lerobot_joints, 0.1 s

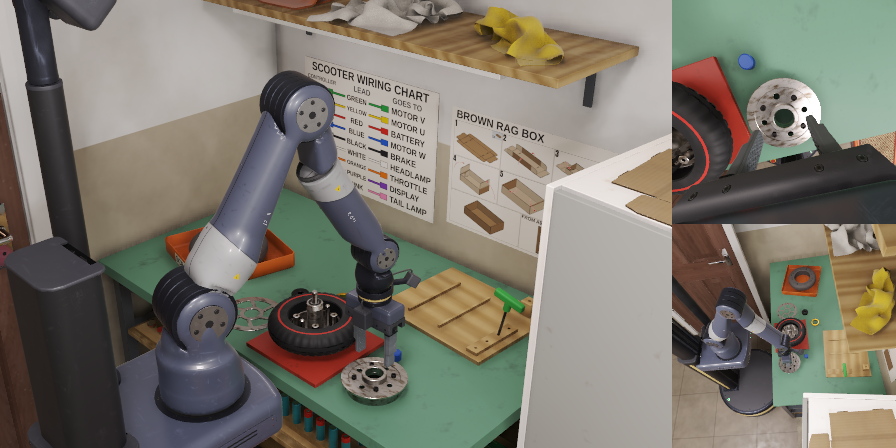R joints 13 38 110 -1 31 -14, 403 -83 87, 0 -1 -100, 3 -100 1, 63. Torso joints 552. Base. Camera -595 -1011 1060, 62 64 -45, 72 -70 -1
{"j1.pos": 13.3, "j2.pos": 38.0, "j3.pos": 110.4, "j4.pos": -1.0, "j5.pos": 31.2, "j6.pos": -14.4, "grip.pos": 57, "t1.pos": 552.1, "forward.pos": 0.0, "left.pos": 0.0, "turn_left.pos": 0.0}

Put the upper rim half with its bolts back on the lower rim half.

{"j1.pos": 13.5, "j2.pos": 41.3, "j3.pos": 110.2, "j4.pos": -0.6, "j5.pos": 28.3, "j6.pos": -16.3, "grip.pos": 57, "t1.pos": 552.1, "forward.pos": 0.2, "left.pos": 0.0, "turn_left.pos": 0.0}
